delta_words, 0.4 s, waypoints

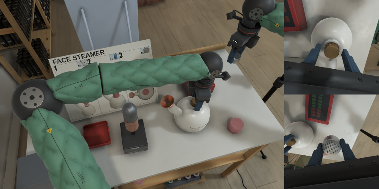R 343 569 573, 0 100 0, 76 0 64, 44. L 194 683 442, 0 100 0, -1 0 -100, 56. Base. Camera 824, -3 82 58, 100 3 0

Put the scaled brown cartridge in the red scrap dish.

R right 0 close 10 L right 0 tipaway 0 close 42 B500500500
